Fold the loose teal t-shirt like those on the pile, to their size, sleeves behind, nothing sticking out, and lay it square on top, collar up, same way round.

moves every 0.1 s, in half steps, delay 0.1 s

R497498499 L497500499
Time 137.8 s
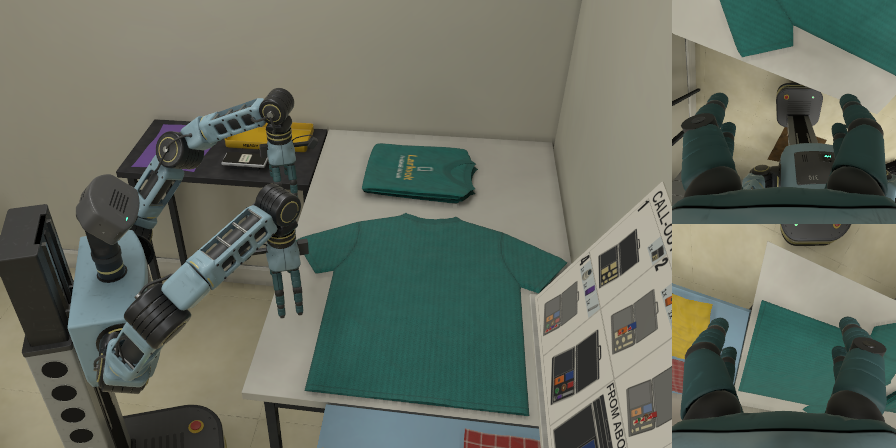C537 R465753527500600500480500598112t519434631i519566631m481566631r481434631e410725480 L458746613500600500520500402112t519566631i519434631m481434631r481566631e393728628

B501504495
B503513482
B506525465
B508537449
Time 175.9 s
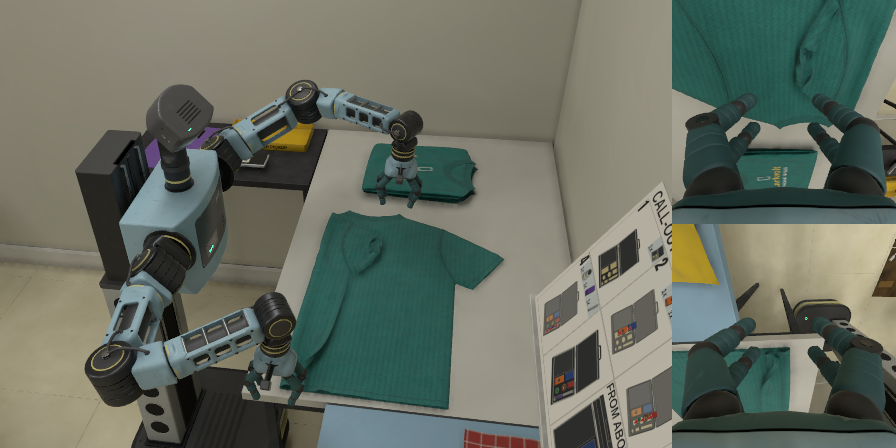C537 R459788488493600502401493515057t519463631i519536631m481536631r481464631e391747465 L532775638493600501401493515057t519537631i519464631m481464631r481536631e470722678

R460498447496498491500 L521454524499500491500
R468498459497500492500m500501500 L516464521i500499500m500499500
R476498471 L513472516501500494500
R483498482
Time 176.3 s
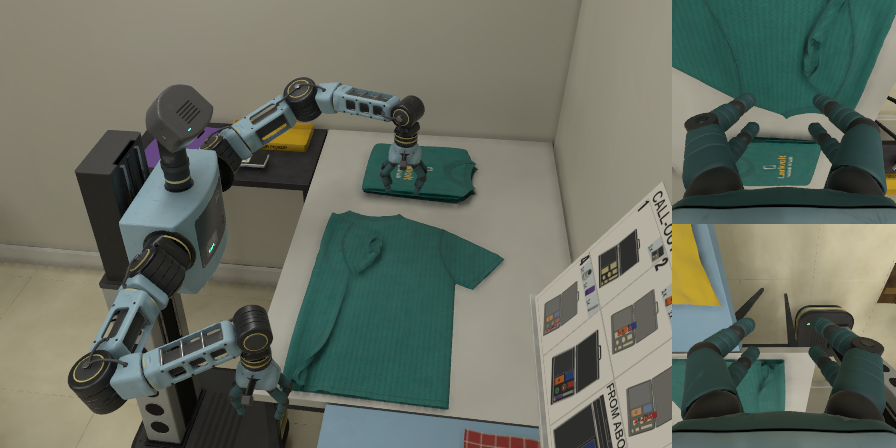C537 R452787478499600501401499515059t519462631i519537631m481537631r481463631e381754467 L536766642498600500401498515059t519538631i519463631m481463631r481537631e469720678

hold
hold
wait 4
R499498503
hold
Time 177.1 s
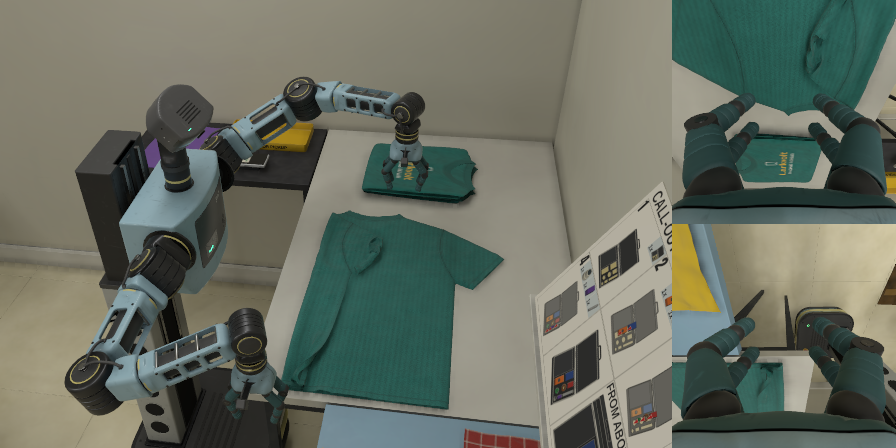C537 R451787476499600500401499515059t519462631i519537631m481538631r481463631e379756468 L537765643499600500401499515059t519538631i519462631m481462631r481537631e469720678

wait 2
R498500508t500501500i500498500m500498500r500502500 L491504501
R499502517i500499500m500499500r500501500 L484512501
R498504530t500505500i500493500m500493500r500507500 L472522502
R499506542t500503500i500497500m500497500r500503500 L463532503e483502533
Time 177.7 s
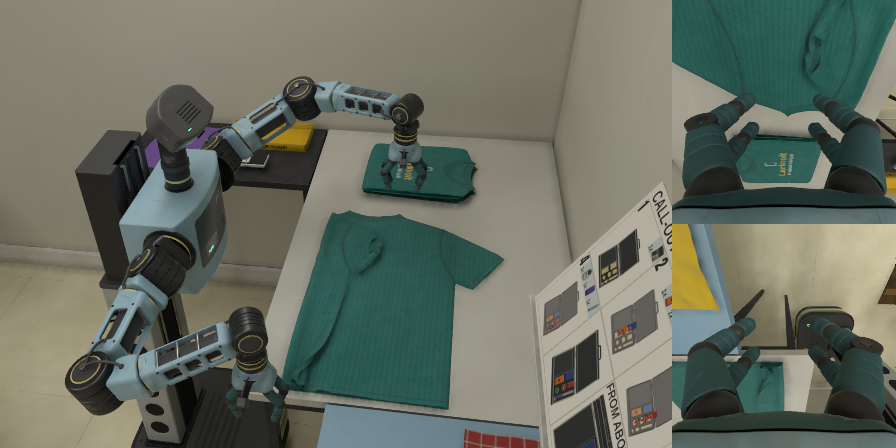C537 R451788477499600500401499515058t519463631i519537631m481537631r481463631e379756468 L536766643499600500401499515059t519538631i519462631m481462631r481537631e469720679

R499510553t500507499i500489499m500489499r500510499 L454542499e478502539
R498514562t500501500i500499500m500499500r500501500 L446550498497500499500
R498516566t500505499i500493499m500493499r500507499 L441558498
R499518568t500500501i500499500m500499500r500501500 L440560497
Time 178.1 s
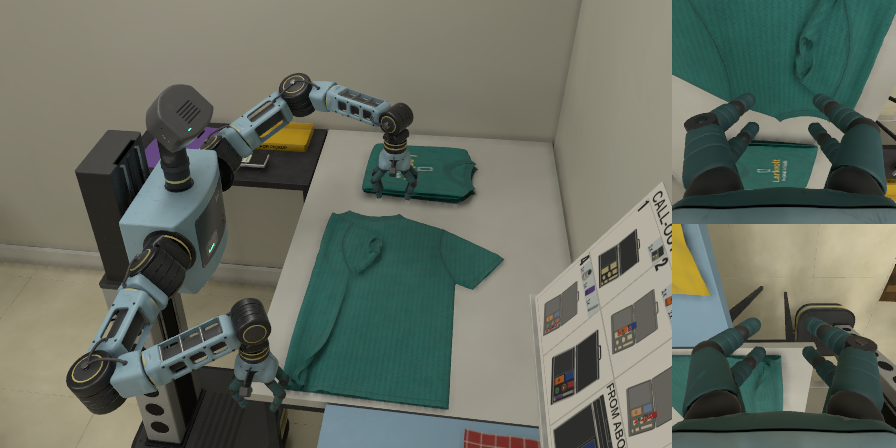C537 R451790486499600500401499515045t519468631i519530631m481530631r481470631e380755467 L528773642500600500401500514059t519538631i519462631m481462631r481537631e466720685

R502518568t500501500i500501500m500501500r500499500 L440560497
R501522567i500501500m500500501r500500501 L441560494
R503522565t500504499i500495499m500495499r500506499 L441560494
R503524565t500504500i500498500m500497500r500503500 L442560493
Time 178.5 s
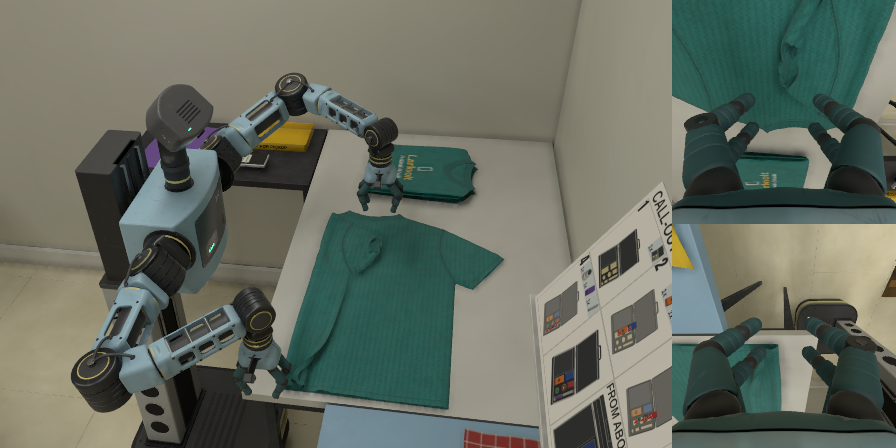C537 R452793496499600500401499515043t519470631i519529631m481529631r481471631e383753467 L519783642500600500401500514059t519538631i519462631m481462631r481537631e462723692

R503526565501500497500t500507499i500490498m500489498r500511498 L441562494
R503528565t500503501i500498501m500499501r500501501 L441562491
R503532565t500505499i500492499m500491498r500509498 L438562490
R503534563t500501501i500500501m500501501r500499501 L435560488e488514518
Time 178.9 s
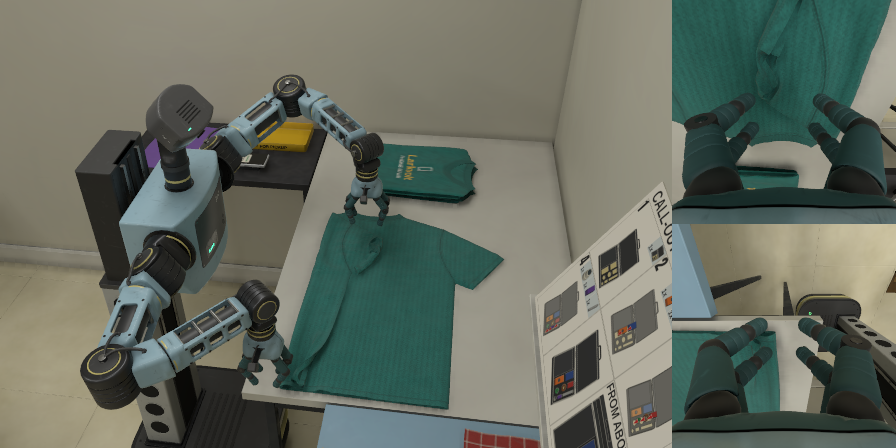C537 R453797507500600499401500515031t519476631i519523630m481522630r481478631e388749466 L510793640500600500401500514059t519538631i519462631m481462631r481537631e460727697

R504538557t500504499i500495499m500494499r500506499 L439562488e493518514
R505540552t500501501i500501501m500502501r500498501 L449564488e499528510
R508540541t500502499i500496499m500496499r500504499 L466562489e506532506
R511538531t500499501i500502501m500502501r500498501 L483558489e512526497
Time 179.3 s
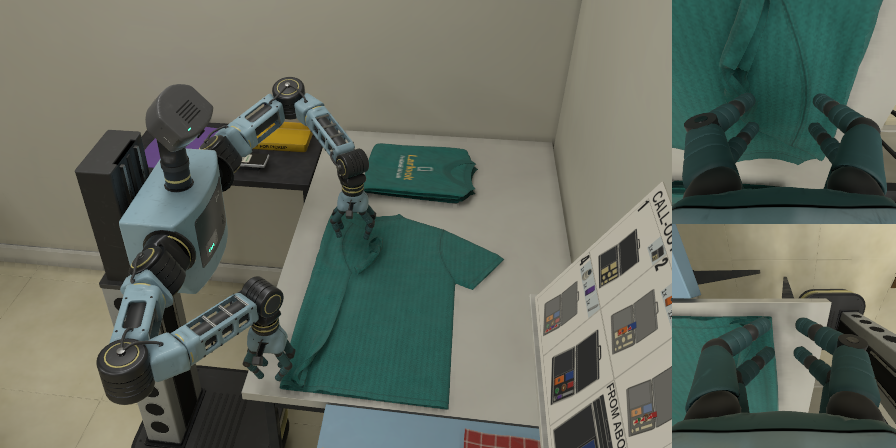C537 R453804516500600499401500515025t519479631i519520630m481519630r481481630e395745465 L501803638500600500401500514059t519538631i519462631m481462631r481537631e458730699

R512532521t500500501i500501501 L497546492
R510526515t500500501i500502501 L503536493
R506516508 L502522496
hold
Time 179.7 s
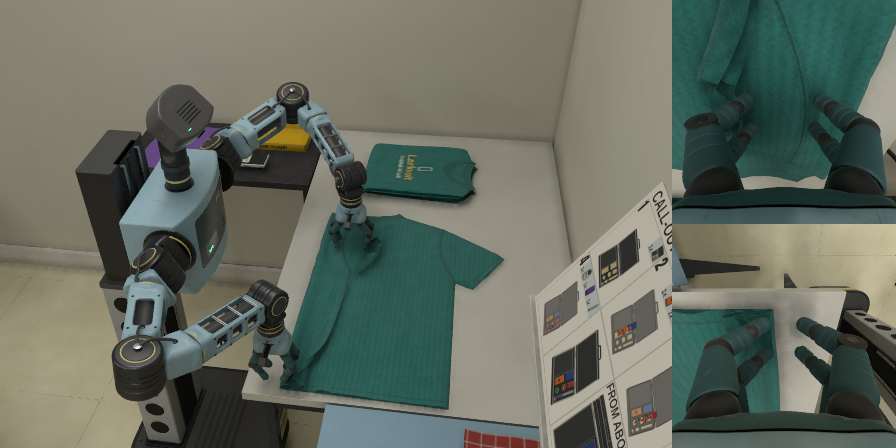C537 R455809519500600500401500515026t519479631i519521631m481520631r481480631e401744466 L500811637500600500401500514059t519538631i519462631m481462631r481537631e460734698

hold
hold
hold
R503500501 L502500499
R507500500 L507500496
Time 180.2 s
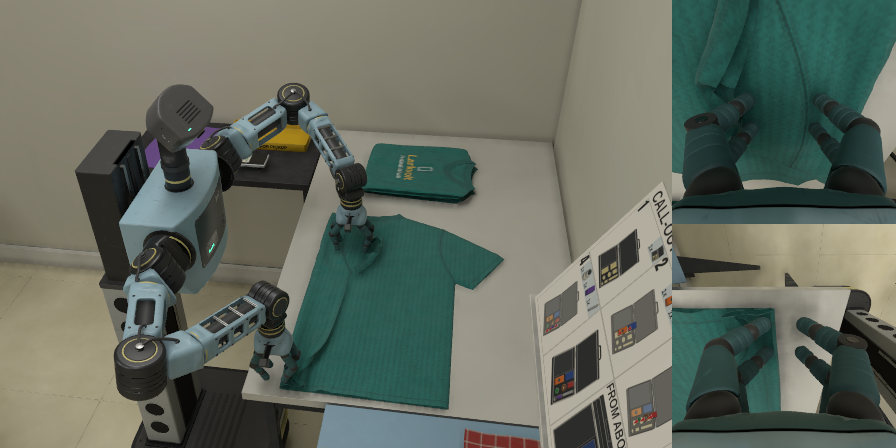C537 R456809520500600500401500515026t519479631i519521631m481521631r481480631e402743466 L501812637500600500401500515059t519538631i519462631m481462631r481537631e461734698

R513500498 L514500488
R519502497 L521500484
R527502494 L526500478
R533504495500498500500 L531498475
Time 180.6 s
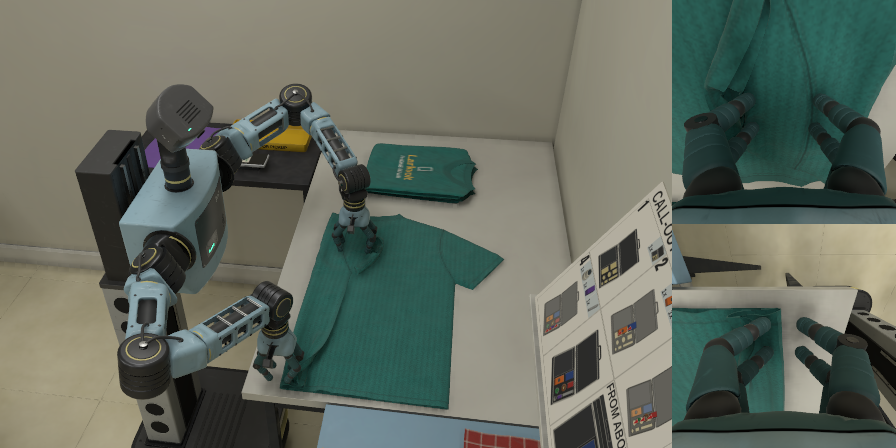C537 R458810519500600500401500515026t519479631i519521631m481521631r481480631e404743466 L503812635500600500401500515059t519538631i519462631m481462631r481537631e462734696

R537504495 L536498471
R537504495 L538500470
R540504495 L538500470
R539504493 L538500470
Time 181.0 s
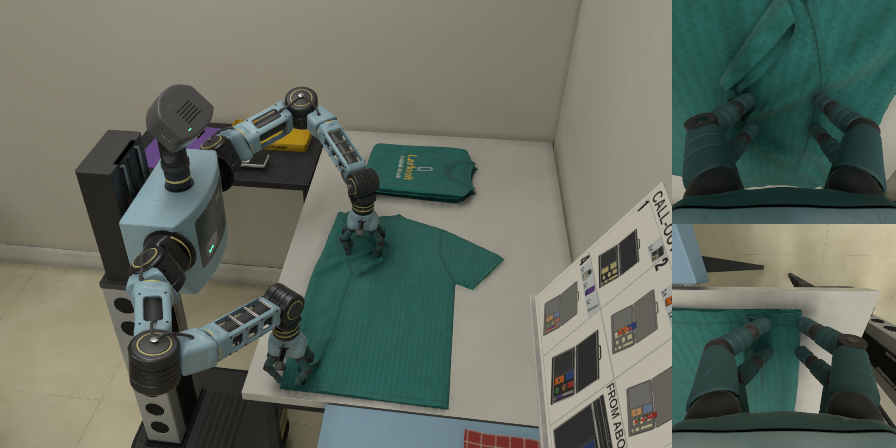C537 R464811518500600500401500514026t519479631i519521631m481521631r481480631e409741467 L509812630499600500401499514059t519538631i519462631m481462631r481537631e467734691

R540504495 L538498470
R539502493 L538500470
R540502495e530488509 L538498470
R538500496e532486512 L536500471
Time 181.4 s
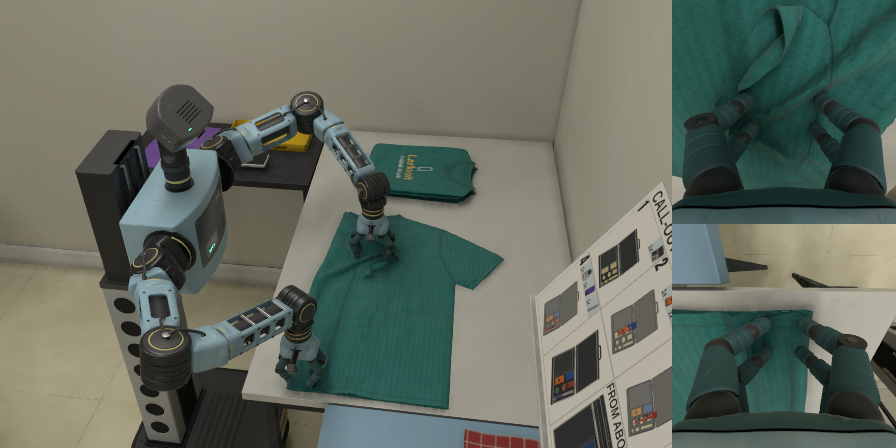C537 R471811517500600500401500514026t519479631i519521631m481521631r481480631e413740468 L515812625499600500401499514059t519538631i519462631m481462631r481537631e471734685

R538500496 L538498470
R539500493 L536500471
R540500495 L537498468
R540500495 L538498470
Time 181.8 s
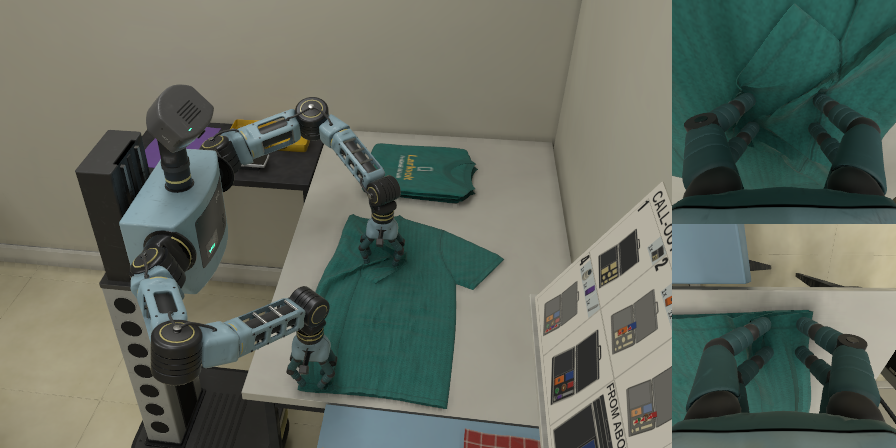C537 R477812516500600500401500514026t519479631i519521631m481521631r481480631e418738470 L521812621499600500401499515059t519538631i519462631m481462631r481537631e474735678

R540500495 L538498470
R537500495 L536500471
R534498494 L533498473
R529498497 L526498478
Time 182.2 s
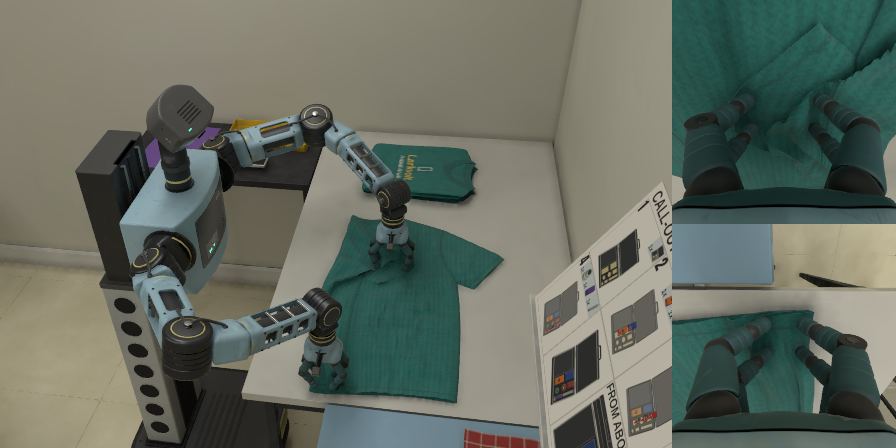C537 R484812515500600500401500514026t519479631i519521631m481521631r481480631e423738472 L528812616499600500401499515059t519538631i519462631m481462631r481537631e477737671

R522498497 L521498484501500497500
R516500499 L516498487
hold
hold
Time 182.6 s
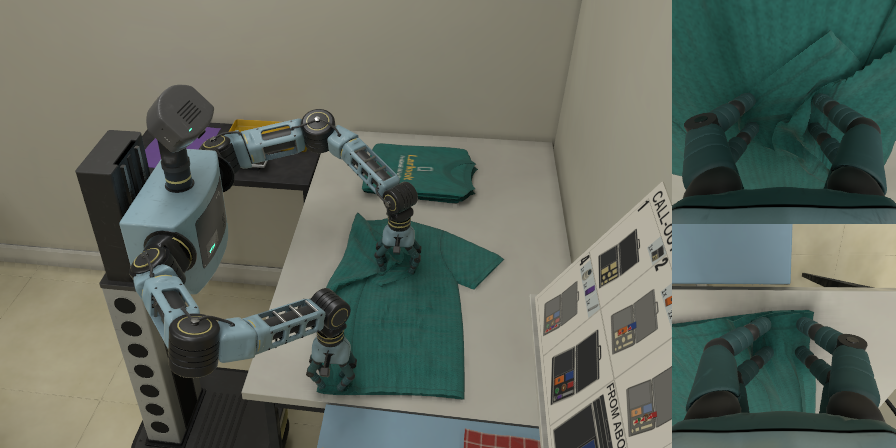C537 R488812515500600500401500514026t519479631i519521631m481521631r481480631e426737474 L531812613500600500401500515059t519538631i519462631m481462631r481537631e479738666

L500500500
R498498501
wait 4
R498498501499500491500 L497498502498500494500e498488504
R497498502499500484500 L497496502498500487500e494484513
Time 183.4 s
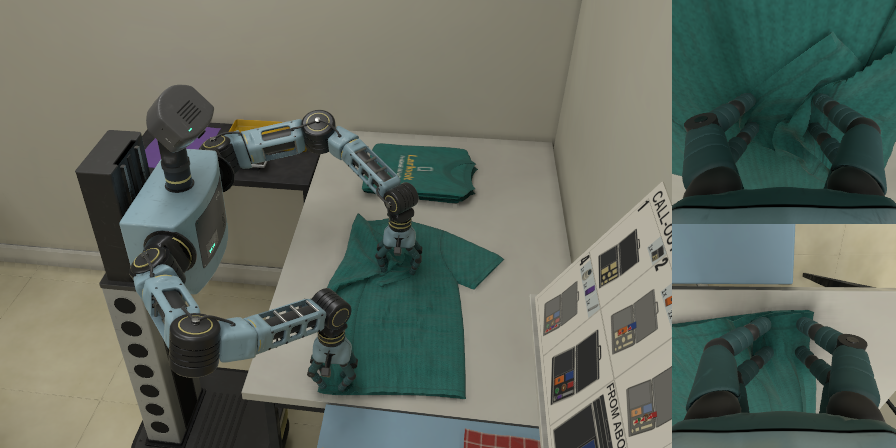C537 R488812515500600500401500514026t519479631i519521631m481521631r481480631e426737474 L532812612500600500401500515059t519538631i519462631m481462631r481537631e479738665

R496496501496500476500 L495492503497500481500
R494496502497502473500 L494492502497500478500
R494496502497502473500 L494492502496500476500
R494498502497502473500 L494494502496500479500
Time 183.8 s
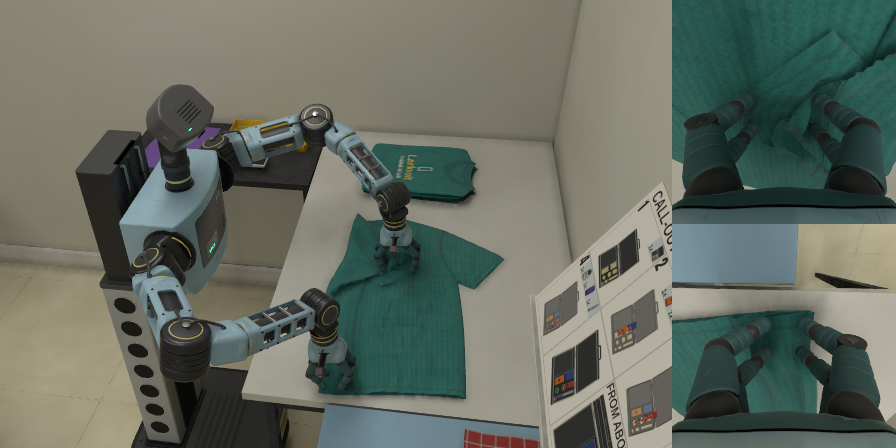C537 R488811515512599498402513514026t519479631i519521631m481521631r481480631e422738472 L532811613510599499402511514059t519538631i519462631m481462631r481537631e478735669

R492498503 L492494503497500485500
R489498502498500489500 L487496506
R488498503 L482498512t500499500
R483500504 L478500517
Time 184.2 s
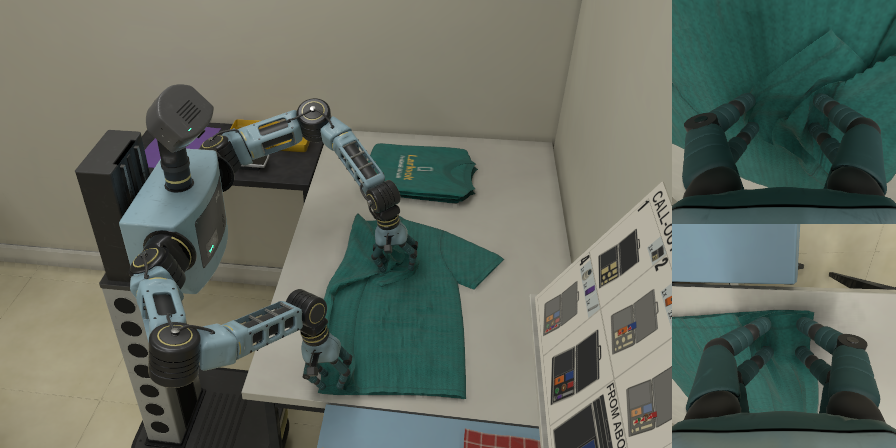C537 R487811515522597497404522515026t519479631i519521631m481521631r481480631e417739470 L531810613519598497403519514059t519538631i519462631m481462631r481537631e476733672

R479500504 L473500520
R474498505 L469498523
R474498505 L468498524
R474498505 L469500525
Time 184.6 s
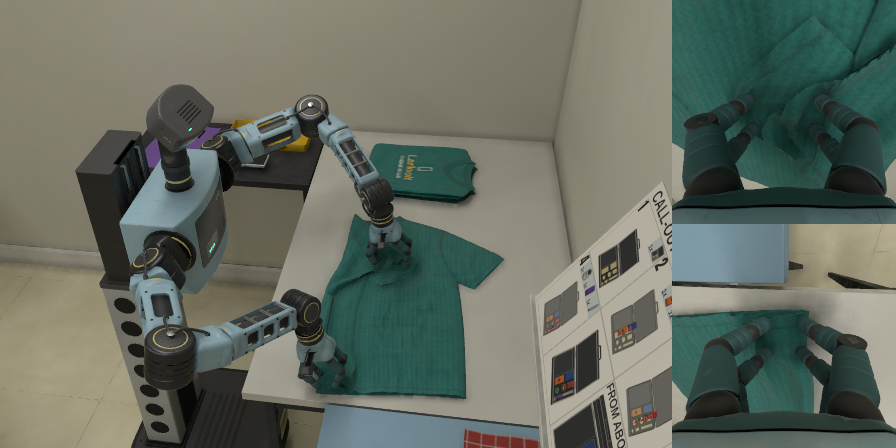C537 R484811515522597497404523515026t519479631i519521631m481521631r481480631e415740469 L527810616519598497403519514058t519537631i519462631m481462631r481537631e475732676

R476500504 L469500525
R476500504 L469500525
R474500505 L469498525
R474498505 L468500524
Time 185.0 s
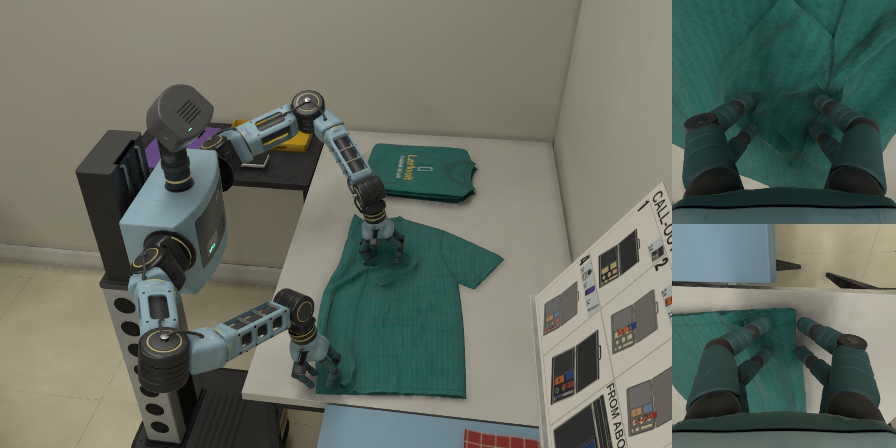C537 R481811516522597497404523514026t519479631i519521631m481521631r481480631e413741468 L522811619519598497403519514058t519537631i519462631m481462631r481537631e472732682

R474498505 L469500523
R476498504 L472500523
R481500503 L477498520e486494519
R485500503e494496499 L481498515e488494515
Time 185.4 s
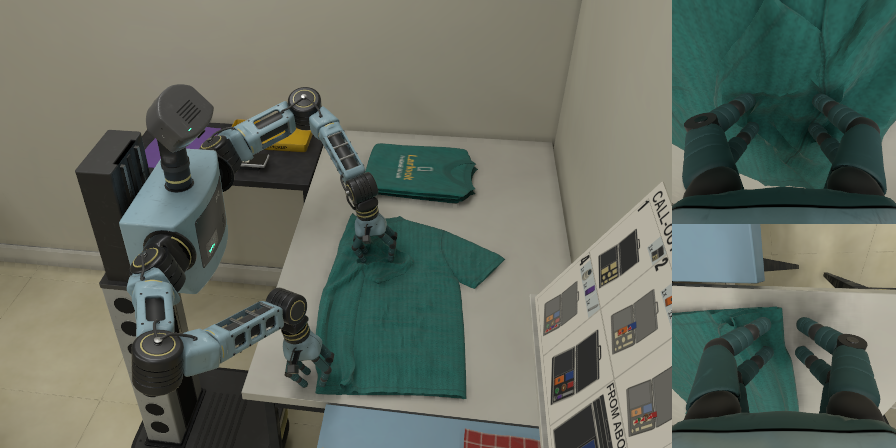C537 R477811516522597497404523514026t519479631i519521631m481521631r481480631e410742467 L517811623519598497403519514058t519537631i519462631m481462631r481537631e469732686

L487500509e494494506
hold
hold
hold
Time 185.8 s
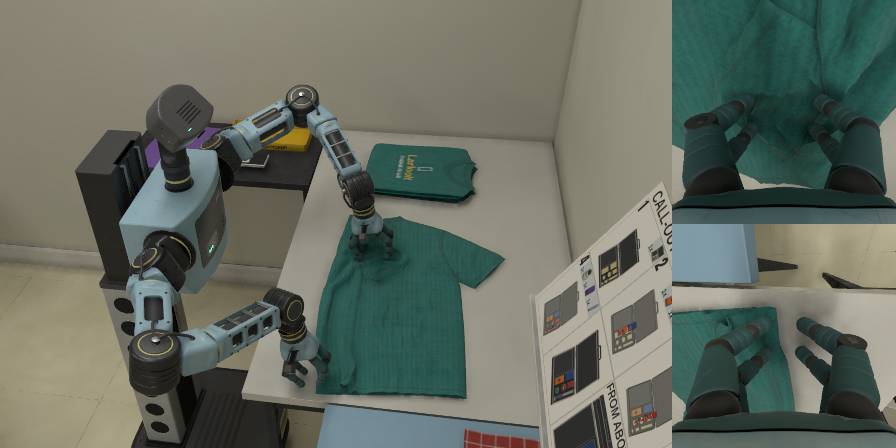C537 R475811517522597497404522515026t519479631i519521631m481521631r481480631e409741467 L516811625519598497403519514058t519537631i519462631m481462631r481537631e468731688

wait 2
R498490501501500502500i500501500r500499500 L498492501i500501500m500501500r500499500
R498480501501500504500t500499500m500501500r500498500 L498484501499500503500t500499500
R501466502500500507500 L501470502499500506500t500494499i500509499m500509499r500491499
R504456502499500510500t500498500i500502500m500502500r500498500 L503462501501500509500t500488498i500518497m500518497r500482497
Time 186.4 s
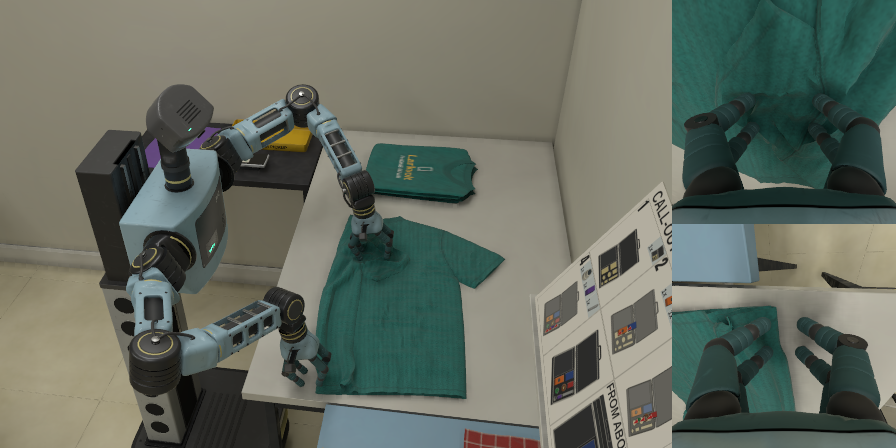C537 R475810517521598497403522515026t519479631i519521631m481521631r481479631e409741467 L515810625518598497403518514058t519537631i519463631m481463631r481537631e468730688

R513452501501500512500 L510458501502500511500t500480496i500529493m500529493r500471493
R522454497502500513500t500498500i500502500m500502500r500498500 L516458499502500511500t500500501i500500501m500501501r500500501
R536458496503500515500 L526462499502500511500t500508502i500489502m500489502r500511502
R547464495503500515500t500498500i500502500m500502500r500498500 L534466497501500512500t500509502i500486503m500486503r500514503
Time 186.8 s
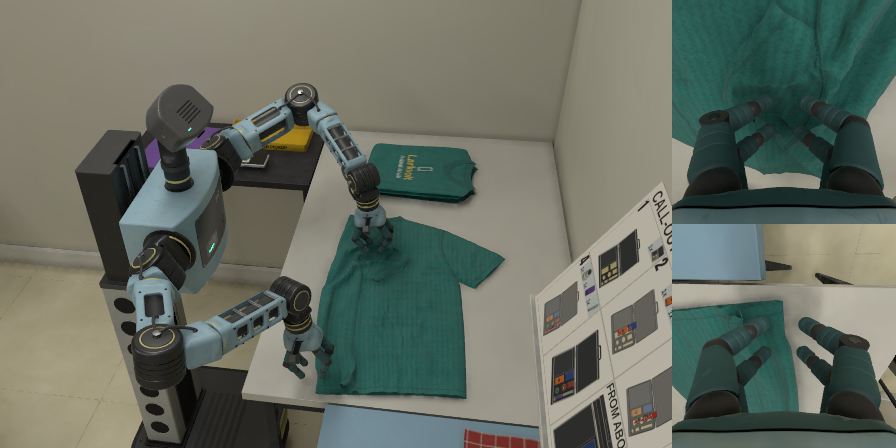C537 R477803517515599497402516515030t519477631i519523631m481523631r481477631e411738468 L517804625513599498402513514023t519522629i519483628m481483628r481517628e468729687

R552476495502500513500r500499500 L539476498501500512500
R553486496502500513500i500502500m500502500r500498500 L543486496501500512500t500499500i500499500m500499500r500501500
R552496495503500512500t500499500r500499500 L543496496502500511500
R552500495502500511500r500499500 L543502496502502511500
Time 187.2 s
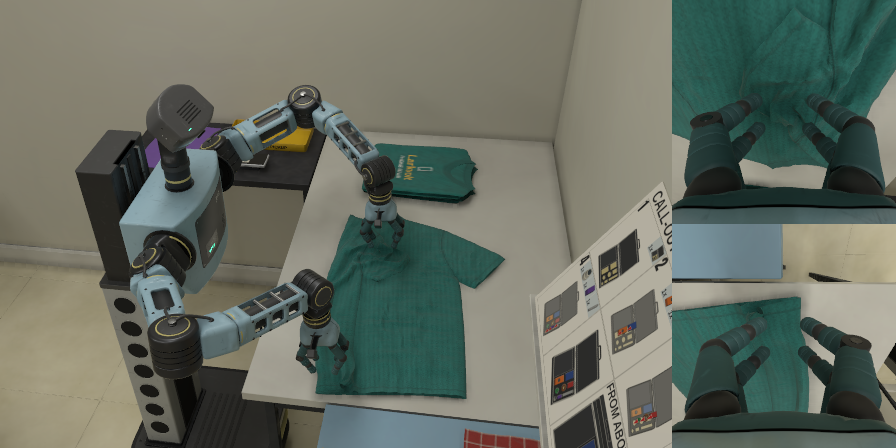C537 R485799516507600499401507515034t519475631i519525631m481525631r481475631e419734471 L523800624506600498401506514045t519531631i519470631m481470631r481530631e471729683

R544504495501500509500 L537504495503502508500t500496499i500506499m500506499r500494499
R536506496500500507500 L528504496502500506500t500499500i500500501m500500501r500500501
R521504498 L516504499i500500501
Lm500498501r500502501
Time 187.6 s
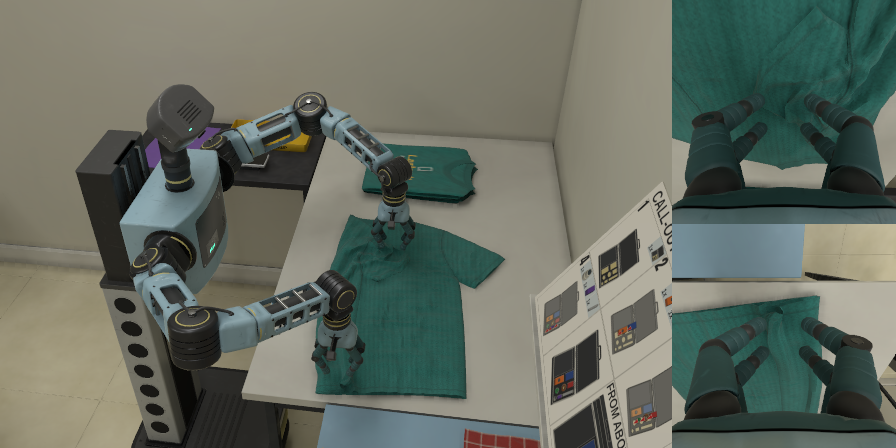C537 R492799515501600500401501515035t519474631i519526631m481526631r481474631e427733475 L529800624501600500401501515039t519528631i519473630m481473631r481527630e474731676

hold
L498498501
hold
hold
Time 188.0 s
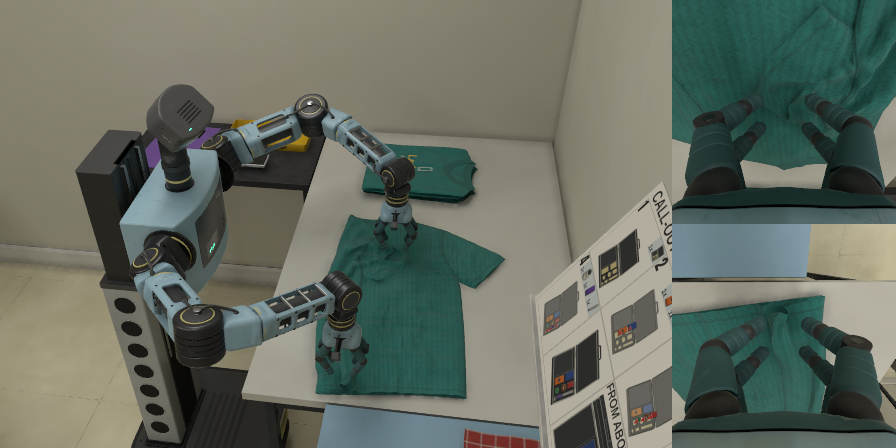C537 R494800515500600500401500515035t519474631i519526631m481526631r481474631e428733476 L530800624500600500401500515042t519529631i519471631m481471632r481529631e475731675

hold
R498504501t500499500i500501500m500501500r500499500 L497504499
R500510500t500498500i500502500m500502500r500498500 L496508501
R503518501e509498506 L496518501
R503524501m500502500r500498500 L496524501
R506526501i500501500 L494528499
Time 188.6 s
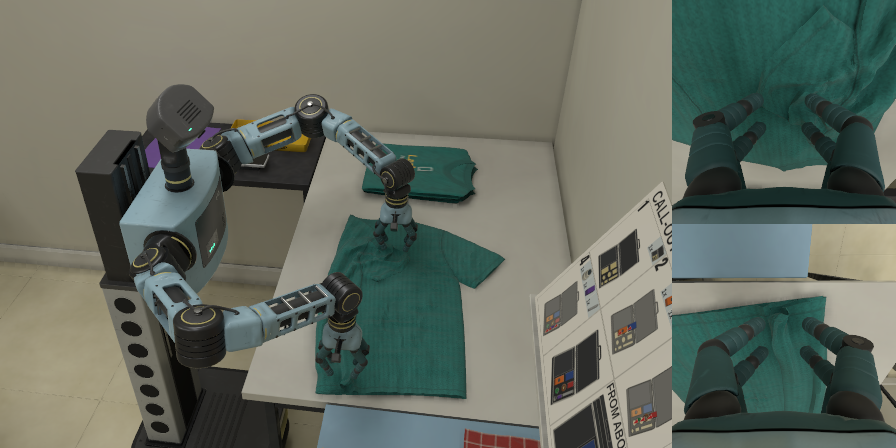C537 R494801515500600500401500515038t519473631i519527631m481527631r481473631e429734476 L530802623500600500401500515042t519529631i519471631m481471632r481529631e475732675

R506528501t500499500i500502500 L494528499
R506528501m500501500r500499500 L494528499e504504492
R503530501t500498500i500502500m500502500r500498500 L494530499e506508491
R503530501 L494530499
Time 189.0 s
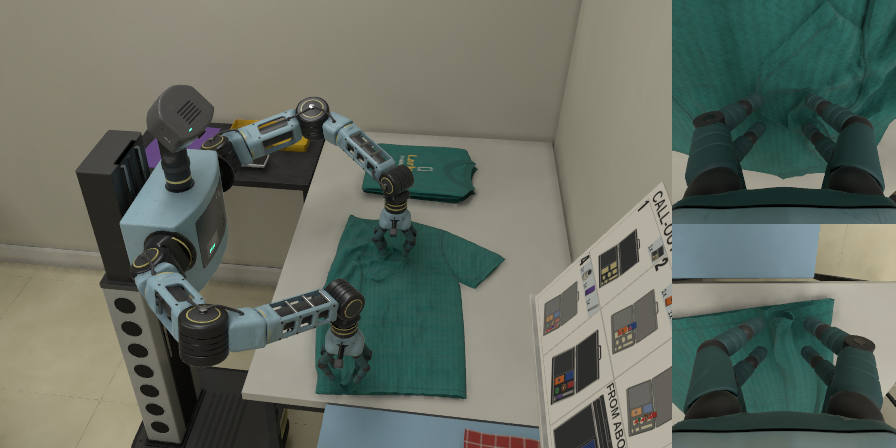C537 R495805515500600500401500515040t519472631i519528631m481528631r481472631e430734477 L530806623500600500401500515042t519529631i519471631m481471632r481529631e475733675

R504528499 L494530499
R503524501 L494524499
R503518501 L496520498
R501512502
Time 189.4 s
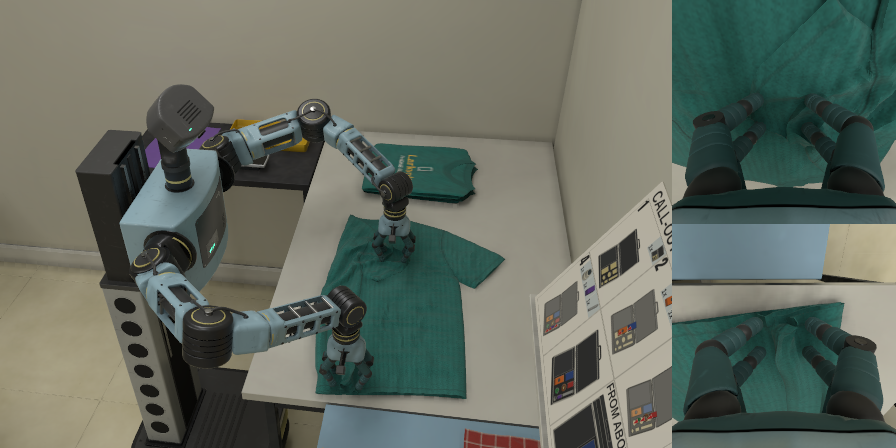C537 R496810515500600500401500515043t519471631i519529631m481529631r481471631e432736477 L529811623500600500401500515042t519529631i519471631m481471632r481529631e476735674

hold
hold
hold
hold
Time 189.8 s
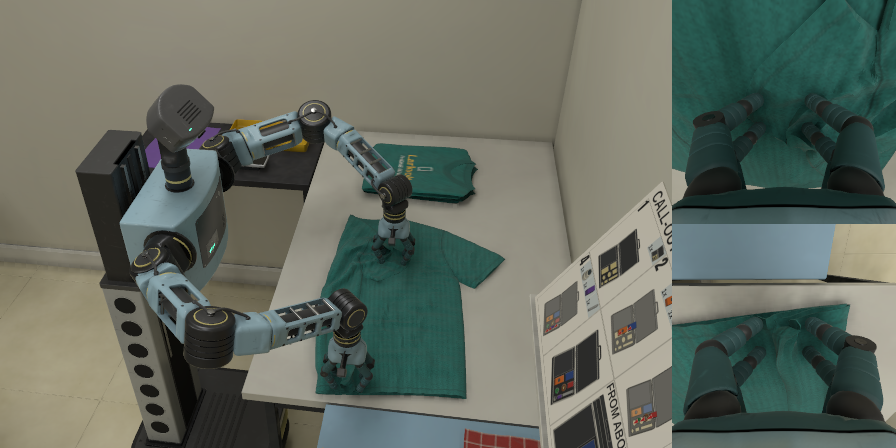C537 R496812515500600500401500515043t519471631i519530631m481530631r481470631e432736478 L529813623500600500401500515042t519529631i519471631m481471632r481529631e476735674

hold
Rt500503499i500497499m500496499r500504499 Lt500497500i500505499m500506499r500495499
Rt500508498i500489498m500489498r500511498 Lt500492498i500513497m500513497r500487497
Rt500503499i500496499m500495499r500505499 Lt500487497i500520494m500520494r500480494
Rt500507499i500489498m500489498r500511498 Li500515496m500515496r500485496
Rt500511497i500484495m500484495r500516495 Lt500494499i500508498m500508498r500492498
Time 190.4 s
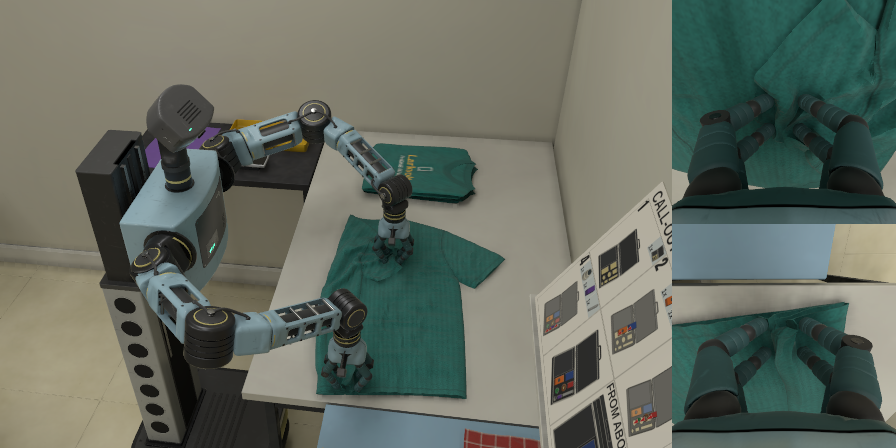C537 R496812515500600500401500515031t519476630i519523630m481523630r481477630e432736478 L529813622500600500401500515023t519522629i519482629m481482629r481518629e476735674

Rt500510498i500486496m500486496r500514496 Lt500498501i500501501m500501501r500499501
Rt500510498i500487496m500487496r500513496 Lt500500501i500498502m500498502r500502502
Rt500504500i500496500m500496500r500504500 Lt500503502i500494503m500494503r500506503
Rt500501501i500501502m500500502r500500502 Lt500506502i500491503m500491503r500509503
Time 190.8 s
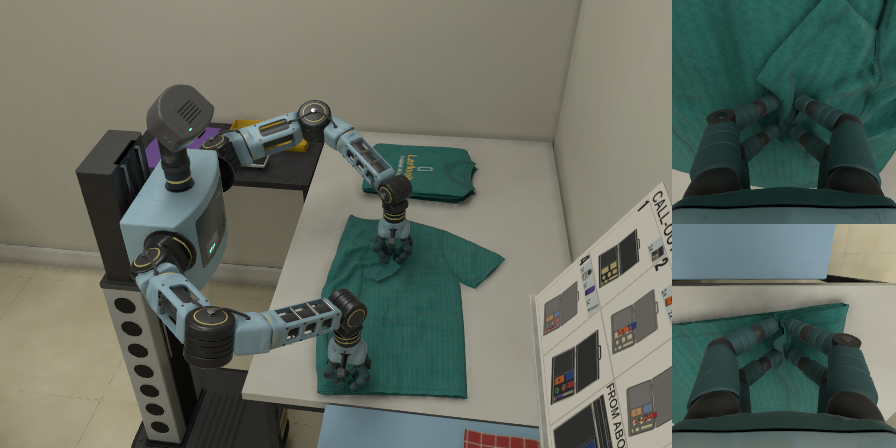C537 R496812515500600500401500515004t519488628i519508626m481509626r481491626e432736478 L529813622500600500401500515012t519516629i519488628m481488628r481513628e476735674

Rt500498502i500504503m500502502r500498502 Lt500506501i500490502m500490502r500509502
Ri500504503m500503502r500497502
Ri500504503r500497502 Lr500504501
Rt500499501i500503502m500503502r500497502 Lt500499500i500501500m500501500r500499500
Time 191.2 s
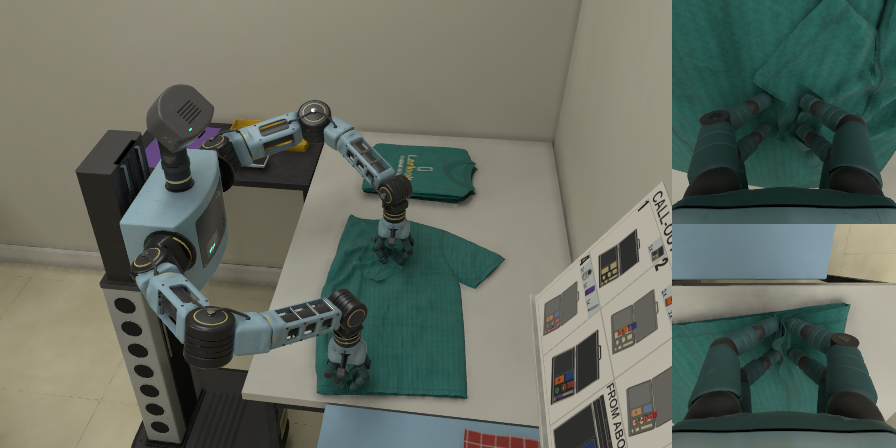C537 R496812515500600500401500515008t519487629i519511629m481511629r481489629e432736478 L529813622500600500401500515028t519522631i519478631m481478631r481521631e476735674

Rt500497501i500505501m500505501r500495501 Lt500494499i500509498m500509498r500491498
Rt500494501i500507501m500508501r500493501 Lt500489496i500518494m500518494r500483494
Rt500494501i500507501m500508501r500492501 Lt500486495i500522491m500522491r500479491
Rm500505501 Lt500492498i500512496m500513496r500488496
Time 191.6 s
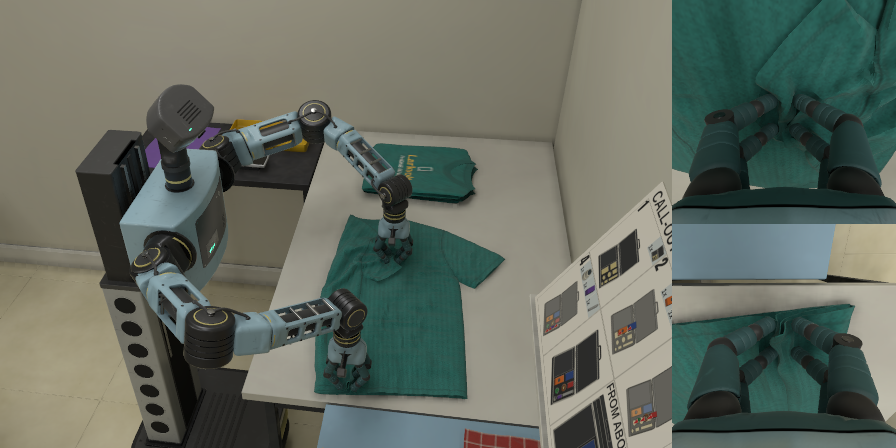C537 R496812515500600500401500515016t519484630i519516630m481515630r481485630e432736478 L529813622500600500401500515015t519517629i519486629m481486629r481514629e476735674

Lt500499501i500502501m500503500r500497500
Rt500503499i500496499m500496499r500504499 Li500500501m500501500r500498500
Rt500507498i500490497m500491497r500510497 Lt500503502i500495503m500497502r500503502
Rt500503499i500496499m500496499r500504499 Lt500504502i500492503m500494503r500506503
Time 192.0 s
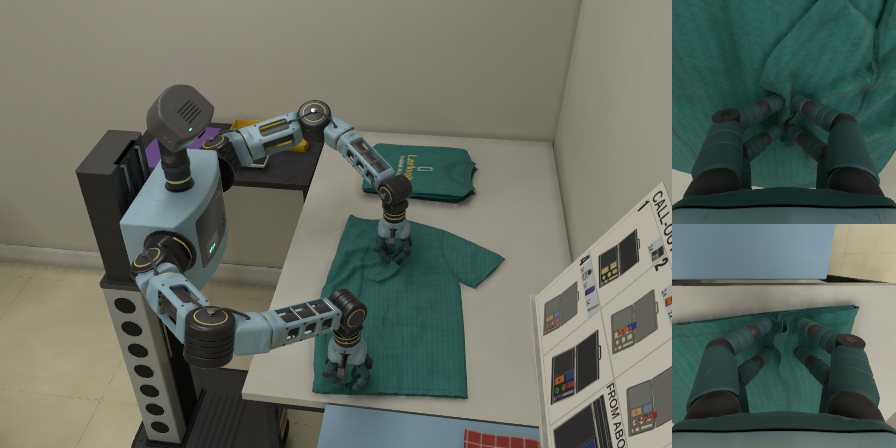C537 R496812515500600500401500515020t519482631i519518631m481518630r481482631e432736478 L529813622500600500401500515003t519512629i519493627m481491628r481509628e476735674

Rt500509497i500486495m500486495r500514495 Lt500504502i500491503m500492503r500507503
Rt500515494i500478490m500478490r500522490 Li500494502m500494502
hold
Rt500512495i500483491m500481490r500518490 Lt500498499i500504499m500504499r500496499
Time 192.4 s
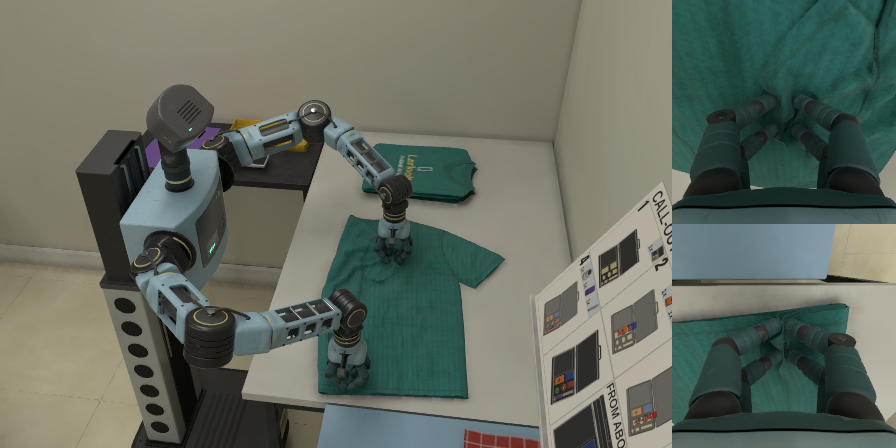C537 R496812515500600500401500515000t519490628i519506627m481508627r481492627e432736478 L529813622500600500401500515015t519516631i519484631m481485631r481515631e476735674

Rt500510496i500486493m500483492r500516492 Lt500492497i500512495m500513495r500488495
Rt500509497i500487494m500485494r500514494 Lt500488495i500520491m500520491r500481491
Rt500507498i500489495m500487495r500512495 Lt500489496i500517492m500517492r500483492
Rt500513494i500481489m500479489r500521489 Lt500487494i500520489m500521488r500478488
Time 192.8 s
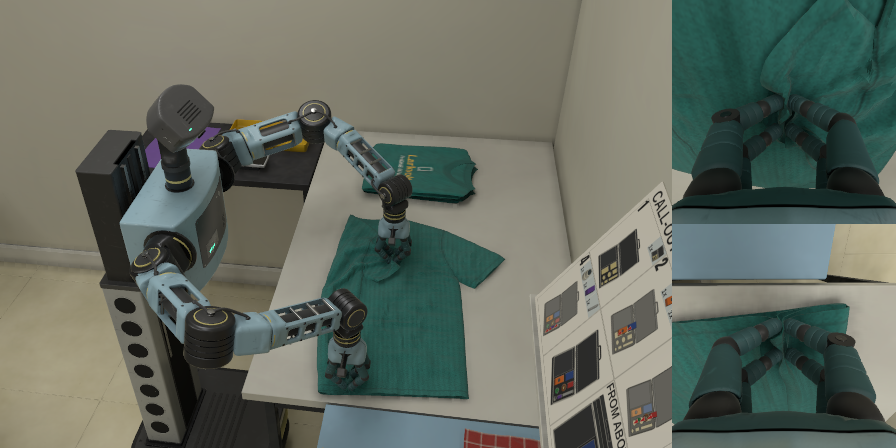C537 R496812515500600500401500515000t519491629i519507628m481508628r481491628e432736478 L529813622500600500401500515001t519510628i519492628m481492628r481509628e476735674

Rt500514494i500480489m500479488r500522488 Li500521489m500522488
Rt500519490i500473482m500471481r500529481 Lt500482490i500528482m500529481r500471481
Rt500520488i500471480m500470479r500531479 Lt500480489i500529480m500530479r500469479
Rt500521488m500469479 Li500529480m500531479
hold
hold
Lr500468478
Ri500470479m500469478 Li500530479
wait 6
R498494501 L497492502
R497490502501498502500 L495484503499500503500
R496482501 L491470504
R494478502501500502500 L486460504501500504500
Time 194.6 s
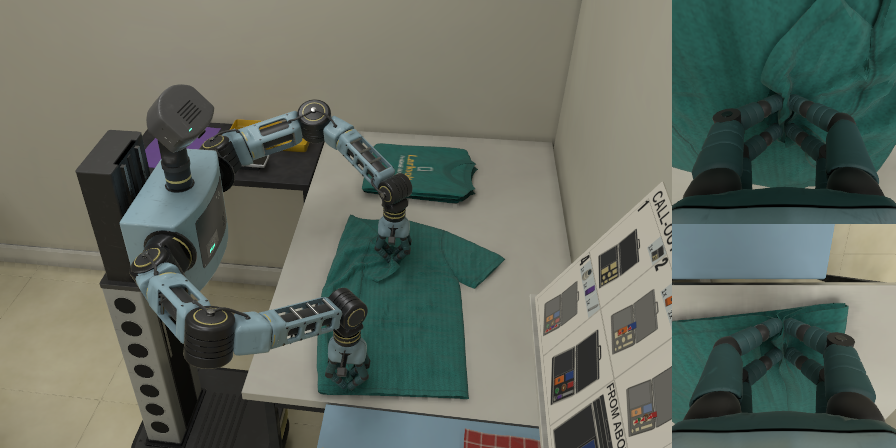C537 R496811515500600500401500514000t519491629i519506628m481508628r481491628e432736478 L529811623500600500401500515000t519509628i519493628m481492629r481508629e476735674

R491472501501500504500 L482450505
R488470503 L477444508501500504500
R485468503501500504500 L472442512502500506500
R481470503501500504500 L466444513
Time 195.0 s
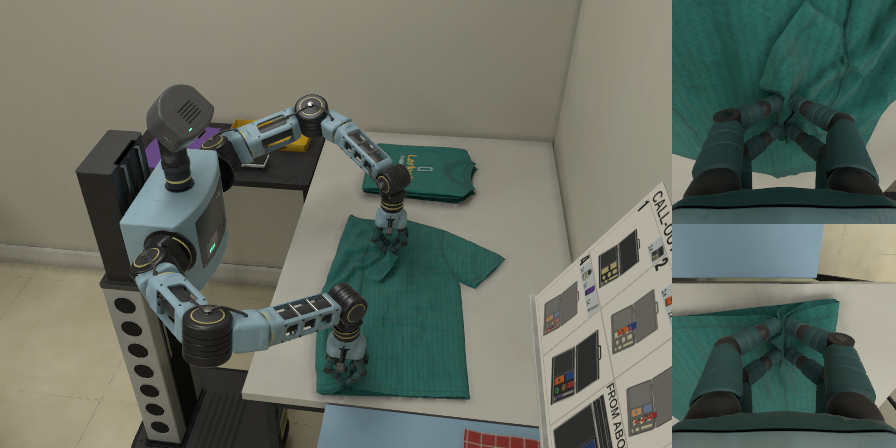C537 R495808515498600500401498514000t519491629i519506628m481508628r481491628e432735477 L526805623498600500401498515000t519509628i519493628m481492629r481508629e475732676

R476472504502500506500 L461446514502500506500
R473474503502500506500 L456448517502500506500
R471478503500500507500 L452450518500500507500e479476526
R469480504 L447454518500500507500
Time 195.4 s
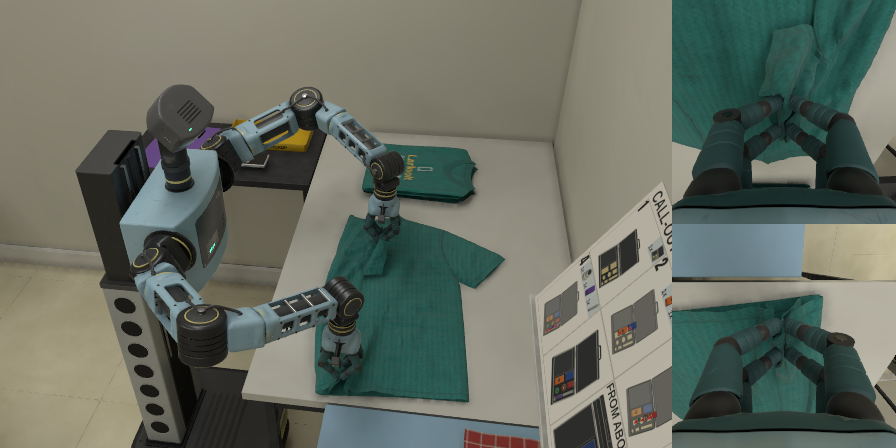C537 R492803515495600501401495514000t519491629i519506628m481508629r481491628e430734476 L520795626495600501401495515000t519510628i519493628m481492629r481508629e472729681

R466484503500500507500 L444458518500500507500
R467484505 L443462519502500506500
R467486505502500506500 L443466519502500506500
R467488505502500506500 L441470520503500508500
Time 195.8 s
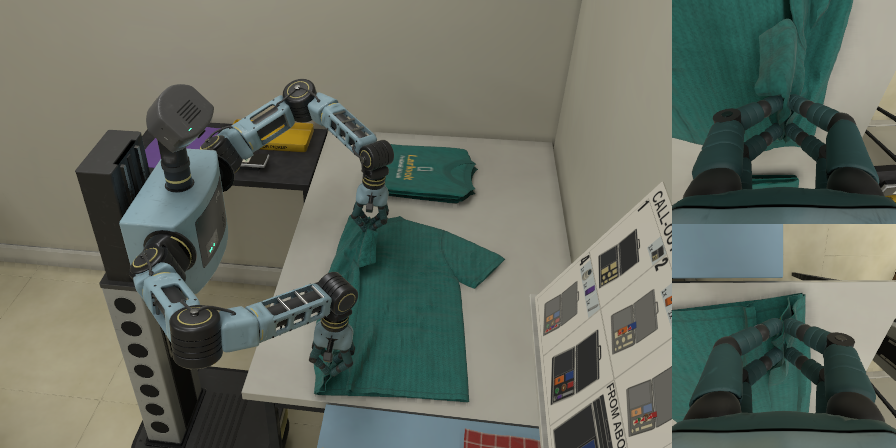C537 R487800516492600501401492514000t519491629i519506628m481508629r481491628e427733475 L511788629492600501401492515000t519510628i519493628m481492628r481508629e467725686

R464490504502500506500 L440472518
R464492504502500506500 L438474519502500506500
R466494503501500504500 L442478517500500507500
R469496504501500504500 L446484517e478498524
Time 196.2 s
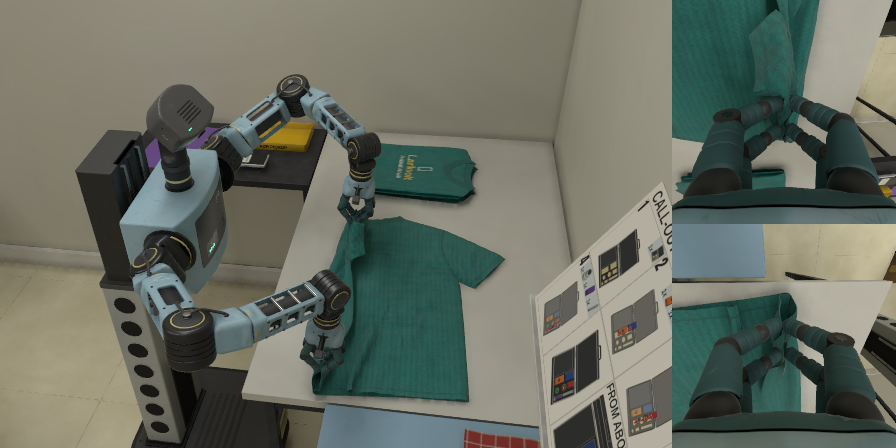C537 R481799516489599502402488514000t519491629i519506628m481508629r481492628e424734474 L502784631489599502402489515000t519510628i519493628m481492628r481508629e463724692

R476496504 L458490513e482496517
R481498503501500504500 L469494511501500504500
L480494506
hold
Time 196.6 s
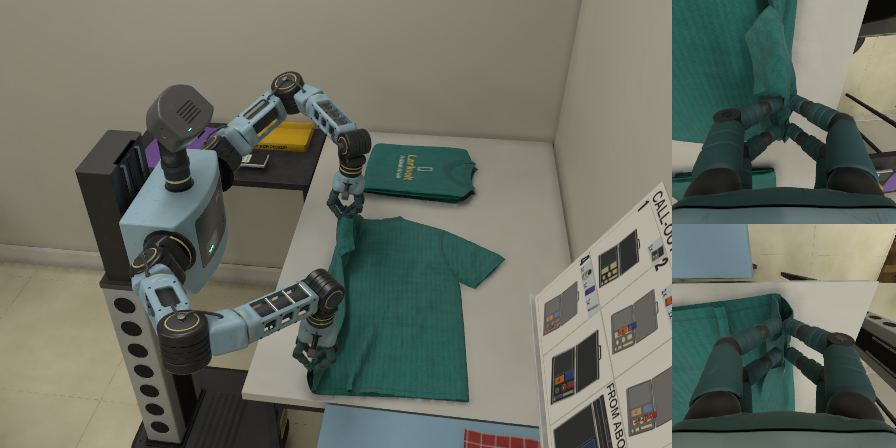C537 R478799517487599502402486514000t519491629i519506628m481508629r481492628e422734473 L495782634487599502402487515000t519510628i519493628m481492628r481508629e459724695

L496498501501500502500
hold
hold
hold
